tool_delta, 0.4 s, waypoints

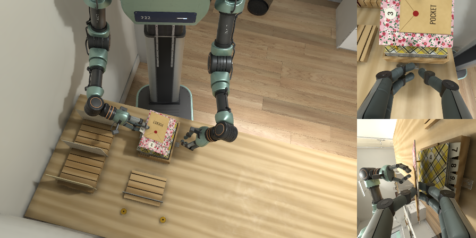R -91 1117 480, 88 43 -20, -41 91 11, 0, tips 0 -7 144, 12 8 146, -12 8 146. L 91 1156 440, -60 79 15, 24 0 97, 7, tips 0 12 145, 12 -11 147, -12 -12 147. Base. Camera 1245, 4 90 42, 100 -5 0

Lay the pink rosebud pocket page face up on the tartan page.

R501510511498500500500t500521487i500483491m500483492 L500500500500500500499t500499500i500501500m500500500
